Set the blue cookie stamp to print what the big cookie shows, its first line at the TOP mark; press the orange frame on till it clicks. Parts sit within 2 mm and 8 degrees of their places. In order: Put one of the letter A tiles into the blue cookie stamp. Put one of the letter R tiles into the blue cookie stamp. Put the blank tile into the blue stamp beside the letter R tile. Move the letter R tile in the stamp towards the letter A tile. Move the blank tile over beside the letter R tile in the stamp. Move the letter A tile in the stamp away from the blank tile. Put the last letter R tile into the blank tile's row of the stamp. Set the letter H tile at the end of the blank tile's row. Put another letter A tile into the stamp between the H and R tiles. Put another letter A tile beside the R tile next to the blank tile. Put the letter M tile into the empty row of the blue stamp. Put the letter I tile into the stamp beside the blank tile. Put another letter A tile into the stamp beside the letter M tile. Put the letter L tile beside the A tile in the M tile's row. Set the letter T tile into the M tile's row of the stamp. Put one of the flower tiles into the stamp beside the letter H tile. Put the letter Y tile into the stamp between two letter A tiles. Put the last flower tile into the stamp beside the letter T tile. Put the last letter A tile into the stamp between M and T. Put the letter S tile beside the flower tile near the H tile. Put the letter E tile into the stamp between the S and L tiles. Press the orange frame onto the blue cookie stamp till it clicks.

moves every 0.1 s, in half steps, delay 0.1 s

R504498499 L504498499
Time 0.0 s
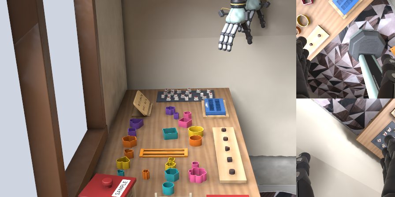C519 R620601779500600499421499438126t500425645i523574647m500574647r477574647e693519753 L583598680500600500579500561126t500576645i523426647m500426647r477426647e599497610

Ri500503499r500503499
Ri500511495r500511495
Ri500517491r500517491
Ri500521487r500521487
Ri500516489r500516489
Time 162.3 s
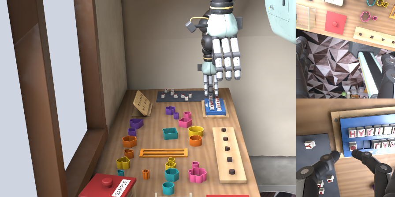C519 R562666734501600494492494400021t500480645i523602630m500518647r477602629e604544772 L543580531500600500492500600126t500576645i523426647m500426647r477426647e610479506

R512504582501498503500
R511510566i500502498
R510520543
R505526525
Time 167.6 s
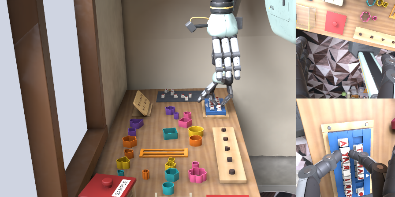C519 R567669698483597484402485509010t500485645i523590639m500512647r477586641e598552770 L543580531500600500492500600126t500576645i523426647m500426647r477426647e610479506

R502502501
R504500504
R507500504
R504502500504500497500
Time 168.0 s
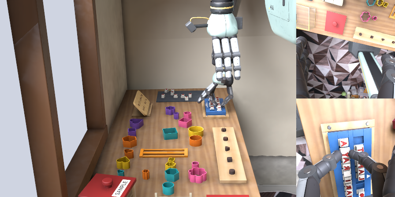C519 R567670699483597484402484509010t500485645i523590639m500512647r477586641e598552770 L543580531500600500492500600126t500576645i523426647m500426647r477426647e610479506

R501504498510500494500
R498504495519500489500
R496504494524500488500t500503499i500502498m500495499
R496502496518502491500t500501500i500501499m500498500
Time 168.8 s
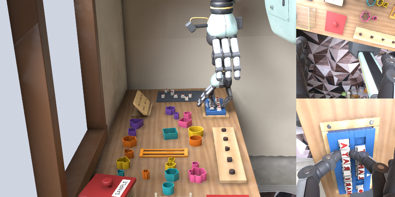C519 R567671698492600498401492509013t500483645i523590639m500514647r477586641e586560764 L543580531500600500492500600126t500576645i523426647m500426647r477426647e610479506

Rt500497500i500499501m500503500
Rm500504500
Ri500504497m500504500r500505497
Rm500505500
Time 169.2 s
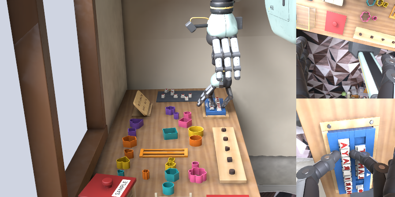C519 R567671698492600498401492509016t500481645i523590639m500515646r477587641e586560764 L543580531500600500492500600126t500576645i523426647m500426647r477426647e610479506

hold
Rm500505501
Rm500505501r500501499
R503500499
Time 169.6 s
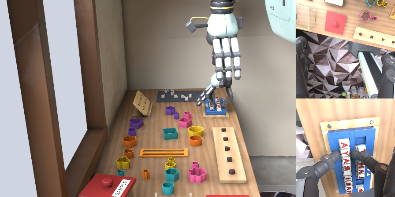C519 R567671698492600498401492509018t500481645i523591638m500517646r477591638e586560764 L543580531500600500492500600126t500576645i523426647m500426647r477426647e610479506

R503498499m500505501
R503496499m500505501
R502492501
Rm500503501
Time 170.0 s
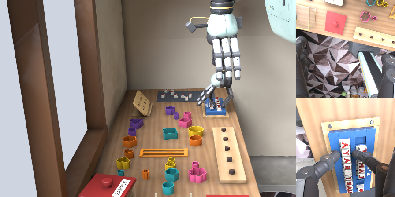C519 R567670698492600498401492509022t500481645i523591638m500520646r477591638e586560764 L543580531500600500492500600126t500576645i523426647m500426647r477426647e610479506

Ri500505497m500499500r500502499
Ri500506496m500498500r500505497
Ri500506495m500497500
Ri500506495r500505496
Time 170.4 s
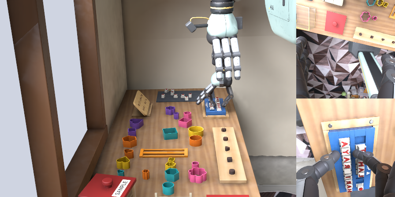C519 R567670698492600498401492509022t500481645i523596635m500520647r477595635e586559764 L543580531500600500492500600126t500576645i523426647m500426647r477426647e610479506

Rr500505496
hold
R503490499i500504496r500504496
R503476499i500504496r500503497
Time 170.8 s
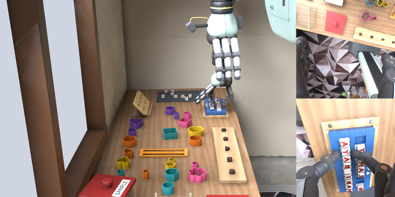C519 R567669698492600498401492509020t500481645i523599633m500518647r477600632e586559764 L543580531500600500492500600126t500576645i523426647m500426647r477426647e610479506

R491476513500494500500r500503497
R477488536500488500500r500503498
R459498562501480498500
R441500585501470498500r500503497
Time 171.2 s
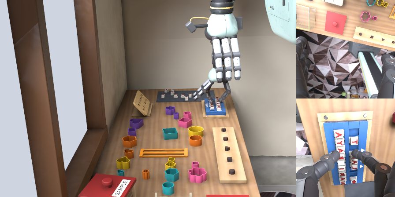C519 R564666703492600498400492502020t500481645i523598633m500518647r477600631e589556766 L543580531500600500492500600126t500576645i523426647m500426647r477426647e610479506

R432498598500466500500
R432498603502466501500
R430498603503464499500
R431500602501464498500
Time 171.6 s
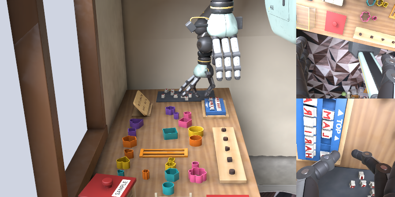C519 R549666725493600497403493477020t500481645i523598633m500518647r477602629e596549769 L543580531500600500492500600126t500576645i523426647m500426647r477426647e610479506

R431498602502464501500
R432498603502464501500
R432498603503464499500
R432498600503464499500e458510485
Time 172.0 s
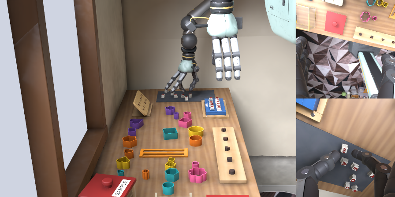C519 R535666744494600496411493455020t500481645i523598633m500518647r477603629e595548769 L543580531500600500492500600126t500576645i523426647m500426647r477426647e610479506

R430498599503464499500e446510479
R428498603502466501500
R438502592502468501500
R449508579504472500500
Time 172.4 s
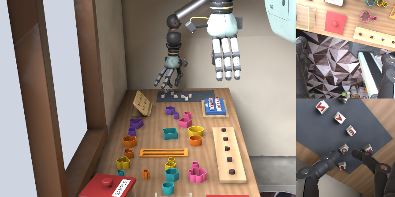C519 R520666767496600495426494433020t500481645i523598633m500518647r477603629e584551765 L543580531500600500492500600126t500576645i523426647m500426647r477426647e610479506

R464514558504480500500
R477522536504490502500
R491518518502494501500
R499506506502498501500
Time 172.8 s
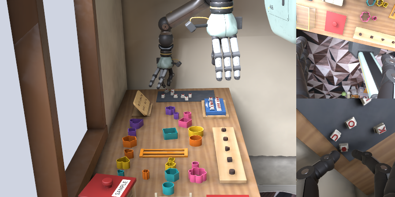C519 R511670780497600495438494422020t500481645i523598633m500518647r477603629e572557758 L543580531500600500492500600126t500576645i523426647m500426647r477426647e610479506

hold
hold
hold
hold
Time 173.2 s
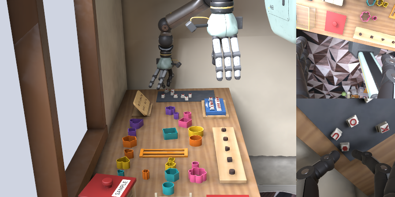C519 R511671781496600496438495421020t500481645i523598633m500518647r477603629e571558757 L543580531500600500492500600126t500576645i523426647m500426647r477426647e610479506

hold
R502498496
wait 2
R504500497
R505510498
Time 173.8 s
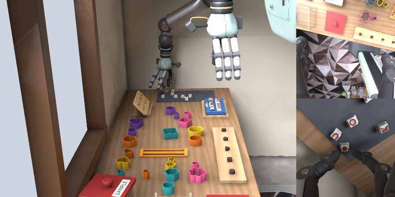C519 R510671781496600496438495421020t500481645i523598633m500518647r477603629e571558757 L543580531500600500492500600126t500576645i523426647m500426647r477426647e610479506

R505520498
R504520497
R502514496t500502500m500498500
R502506496t500505500m500495500
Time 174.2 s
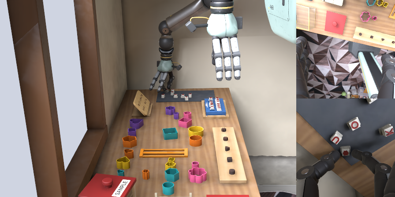C519 R511675780496600496438495421020t500481645i523598633m500518647r477603629e570560755 L543580531500600500492500600126t500576645i523426647m500426647r477426647e610479506

R503500499m500495500
Rt500503499i500503497m500495498r500498502
Rt500501500i500504496m500498500r500500501
Rt500503499m500496499
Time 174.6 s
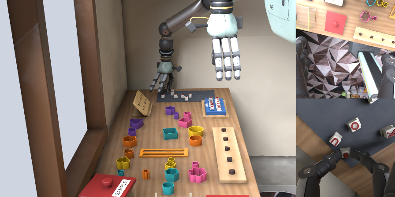C519 R511676780496600496438495421012t500484645i523598633m500514647r477602629e570561755 L543580531500600500492500600126t500576645i523426647m500426647r477426647e610479506

Rt500505499i500502499m500493498r500496503
R503492499i500499500r500495505
R503486499i500498502r500495504
R503476499i500495503r500497502
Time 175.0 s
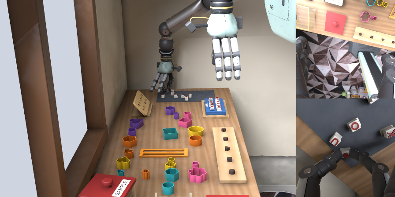C519 R511676780496600496438495421011t500485645i523598634m500513647r477597634e570561755 L543580531500600500492500600126t500576645i523426647m500426647r477426647e610479506

R505464494498498499500i500493505r500497502
R514454476496484498500t500504498r500496503
R527450451496466498500i500494504r500495503
R543464423496446496500
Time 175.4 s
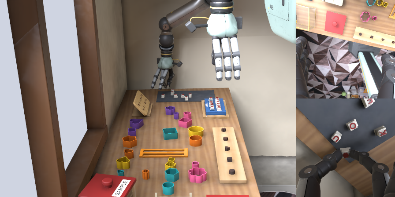C519 R512669778497600495442494418011t500485645i523591638m500513647r477593637e574556759 L543580531500600500492500600126t500576645i523426647m500426647r477426647e610479506

R556482403494430495500
R560494391495424493500r500497502
R560498389495422493500
R558498390496422491500e492490498
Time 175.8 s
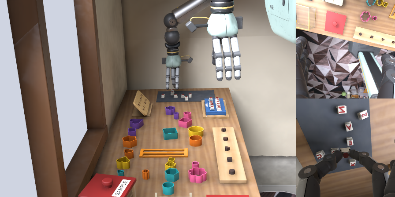C519 R523664759504600492487492401011t500485645i523587640m500513647r477589639e582550764 L543579531500600500492500600126t500576645i523426647m500426647r477426647e610479506

R560498391498422490500
R558498390498424490500
R560500391498424490500
R560498389500422491500
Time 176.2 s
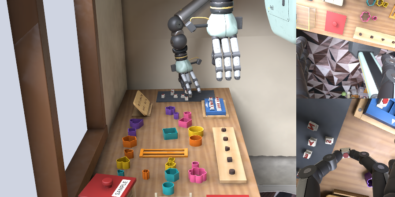C519 R535664735514599496544490411011t500485645i523587640m500513647r477587641e580549763 L543580531500600500492500600126t500576645i523426647m500426647r477426647e610479506

R560498389502422492500
R560500389505424491500
R559500393506426492500e418522436
R550502406504434496500e416512426
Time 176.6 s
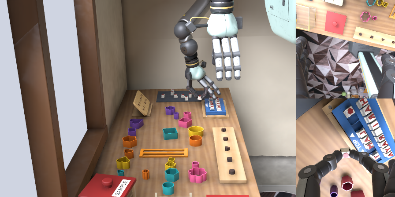C519 R547664714520598506582487444011t500485645i523587640m500513647r477587641e568554756 L543580531500600500492500600126t500576645i523426647m500426647r477426647e610479506

R542504422503446495500e422502424
R530508450502466496500e442500437
R518510473501480498500e465502458
R510506489e484502478
